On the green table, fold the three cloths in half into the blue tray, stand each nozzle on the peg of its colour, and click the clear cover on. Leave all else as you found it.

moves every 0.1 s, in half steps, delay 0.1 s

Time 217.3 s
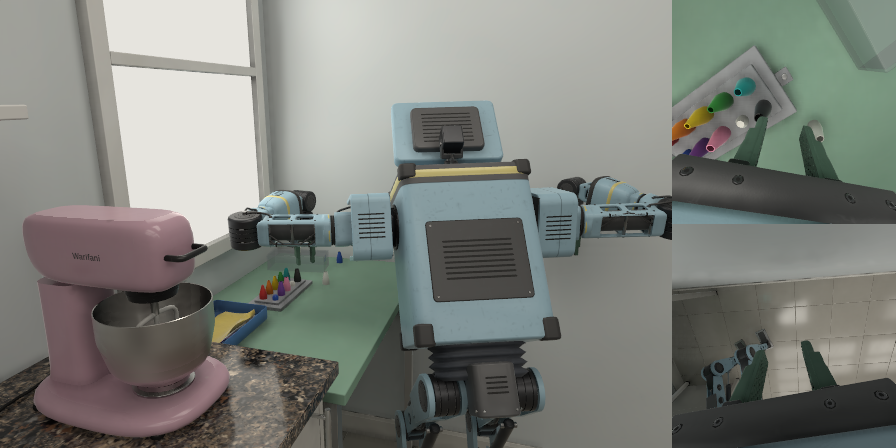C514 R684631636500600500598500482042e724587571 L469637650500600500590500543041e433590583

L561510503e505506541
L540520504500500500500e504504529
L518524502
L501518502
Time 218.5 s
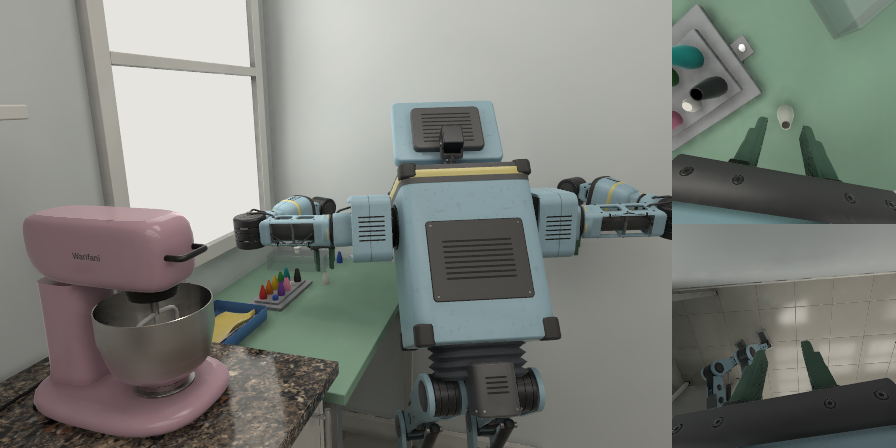C514 R684631636500600500598500482042e724587571 L483644651500600500590500543041e434593592

L500532503
L500532500
L502532499
L502530499
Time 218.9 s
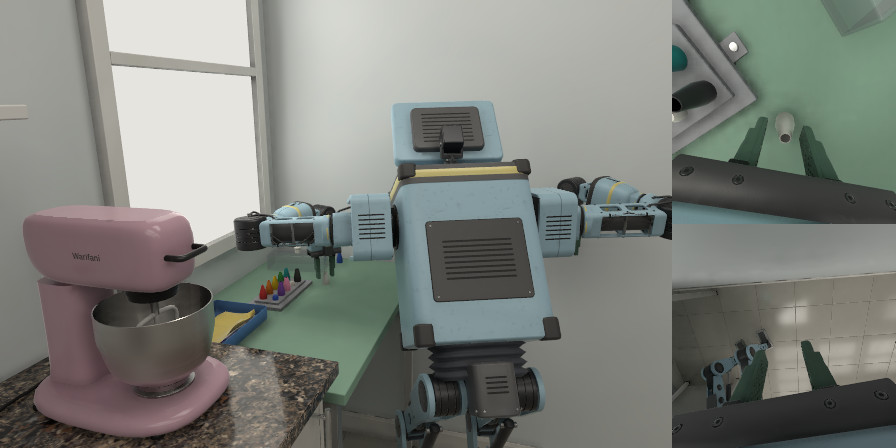C514 R684631636500600500598500482042e724587571 L483652651500600500590500543041e434594592

L500524500
L500516500
L500508500
hold
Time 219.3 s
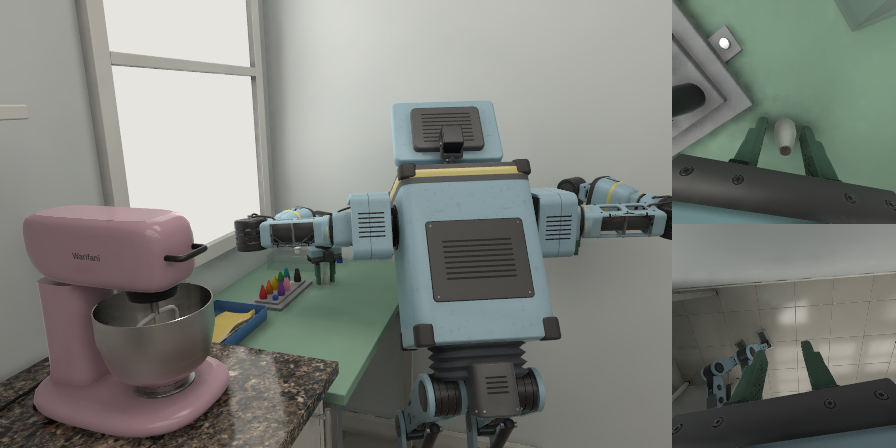C514 R684631636500600500598500482042e724587571 L483656651500600500590500543041e434595593

hold
L500500500
hold
L500500500500500500496
hold
L500500500500500500496
L500500500500500500496
